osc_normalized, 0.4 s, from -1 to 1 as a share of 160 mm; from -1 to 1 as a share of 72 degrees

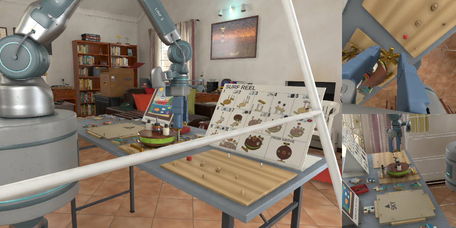R 472 -203 932, 0 0 -100, -84 -54 1, 45. Base. Camera -56 -884 1111, 58 80 -16, 81 -59 1

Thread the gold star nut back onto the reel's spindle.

[0.003, 0.520, 0.201, 0.003, -0.001, 0.179, 0.22, 0.000, 0.000, 0.000]
